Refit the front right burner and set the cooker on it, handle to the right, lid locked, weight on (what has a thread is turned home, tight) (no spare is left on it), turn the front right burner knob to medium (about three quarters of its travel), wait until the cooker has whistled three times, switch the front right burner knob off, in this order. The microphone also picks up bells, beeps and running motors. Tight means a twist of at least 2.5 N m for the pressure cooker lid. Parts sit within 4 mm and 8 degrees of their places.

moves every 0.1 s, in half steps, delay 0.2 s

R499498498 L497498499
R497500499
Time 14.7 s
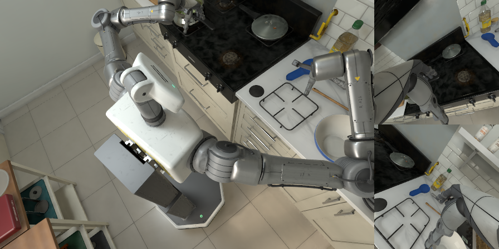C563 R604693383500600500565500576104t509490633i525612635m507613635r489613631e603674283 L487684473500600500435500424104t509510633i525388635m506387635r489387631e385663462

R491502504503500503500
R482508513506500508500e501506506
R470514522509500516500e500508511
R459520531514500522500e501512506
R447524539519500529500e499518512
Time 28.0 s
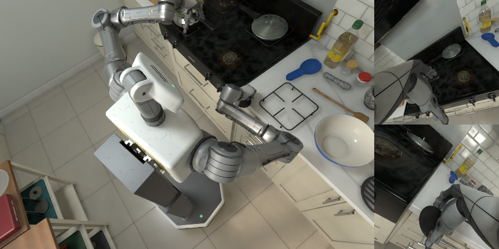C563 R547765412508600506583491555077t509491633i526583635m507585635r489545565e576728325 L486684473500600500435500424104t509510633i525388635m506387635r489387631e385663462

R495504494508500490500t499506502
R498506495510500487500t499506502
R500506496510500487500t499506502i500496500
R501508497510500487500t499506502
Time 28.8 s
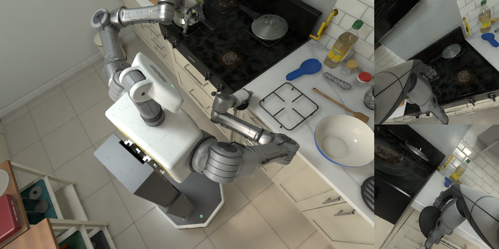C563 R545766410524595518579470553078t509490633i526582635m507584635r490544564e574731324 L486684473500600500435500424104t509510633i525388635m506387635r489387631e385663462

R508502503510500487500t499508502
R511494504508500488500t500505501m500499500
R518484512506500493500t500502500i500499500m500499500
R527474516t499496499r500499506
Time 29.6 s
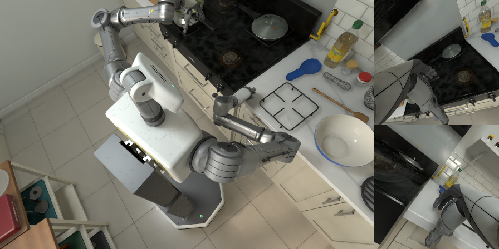C563 R551764414536590526575456550067t510496634i526577635m507581635r490543570e576728326 L486684473500600500435500424104t509510633i525388635m506387635r489387631e385663462

Rt501503500i500495500m500495500
Rt501505500i500495500m500495500
Rt501505500i500495500m500495500
Rt501505500i500495500m500495500
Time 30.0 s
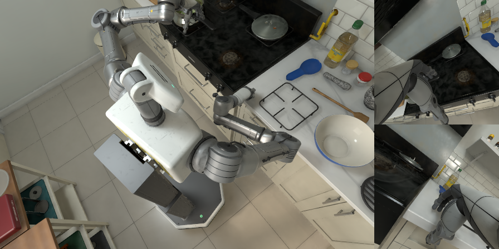C563 R551764414536590527575456549056t510500634i526571635m507574635r490543571e576728326 L486684473500600500435500424104t509510633i525388635m506387635r489387631e385663462

Rt501506500i500495500m500495500
Rt501507500i500495500m500495500
Rt501508500i500495500m500495500
Rt501508500i500495500m500495500
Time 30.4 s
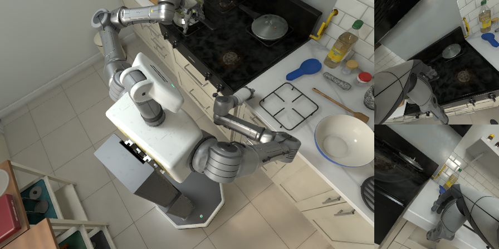C563 R551764414536590527575456549043t511507634i526564635m507568635r490543571e576729326 L486684473500600500435500424104t509510633i525388635m506387635r489387631e385663462

Rt501509500i500495500m500495500
Rt501508500i500494500m500495500
Rt501508500m500495500
Rt501507500m500495500
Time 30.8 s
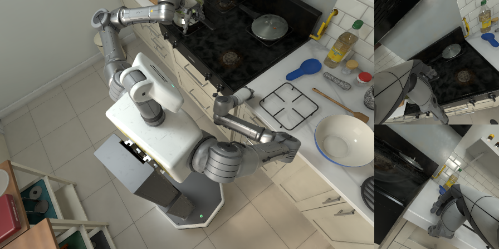C563 R551764414536590527575456549026t513517634i526558636m507561635r490543571e576729326 L486684473500600500435500424104t509510633i525388635m506387635r489387631e385663462

Rt501507500m500496500
Rt500504500i499498500m500499500
Rt501507499i499497499m500499499r500500498
Rt501506499r500500497
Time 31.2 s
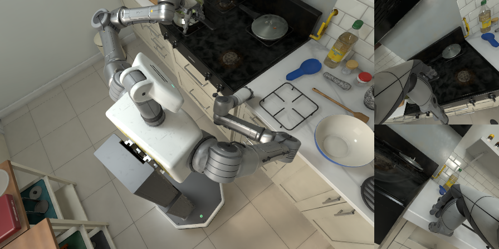C563 R551764414536590527575456549015t514524634i526555636m507556635r490543571e576729326 L486684473500600500435500424104t509510633i525388635m506387635r489387631e385663462

Rt501509499i500497499m500497499r500500497
Rt501508499r500500497
Rt501508499r500500497
Rt501507499r500501497
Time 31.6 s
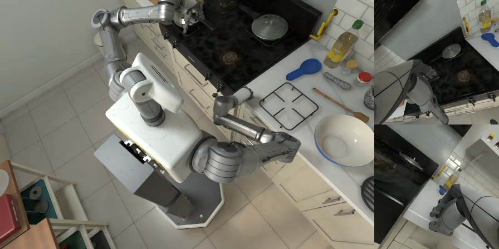C563 R551764414536590526575456550010t514525634i524548634m507554634r490544568e576729326 L486684473500600500435500424104t509510633i525388635m506387635r489387631e385663462

Rt501507499
Rt501507499
Rt501507499
Rt501507499
R501492497t501506499i500501500m500501500
R494472487498500501500t499496501i503516504m501516504r500500501
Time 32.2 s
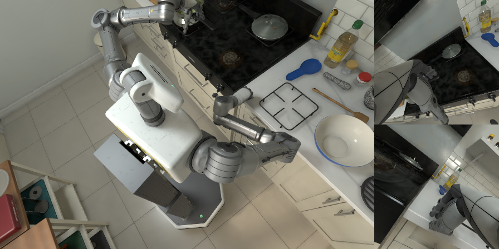C563 R550764414535590526575456550010t514525634i525549634m507553634r490545565e576729326 L486684473500600500435500424104t509510633i525388635m506387635r489387631e385663463

R493456475495498504500t496479501i506541505m501538504r500499504
R505460467488494512500t495468500i504553503m500546502r500499506
R521470464481490522500t496474498i501539499m499532498e540466467
R529474463478488525500i496520497m499521497e546458460
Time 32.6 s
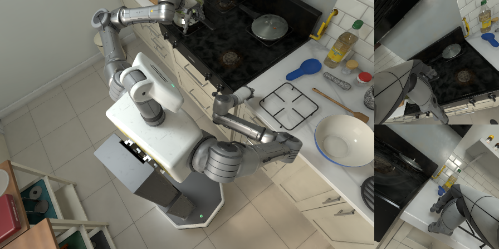C563 R550757410531592523576462553062t511507636i529583640m508588639r490544569e578727323 L486684473500600500435500424104t509510633i525388635m506387635r489387631e385663462

R531476462477488526500i497514497e542458457
R530478465475488527500e539456456
R530478465475488527500i500509497e538452459
R532476464477488526500
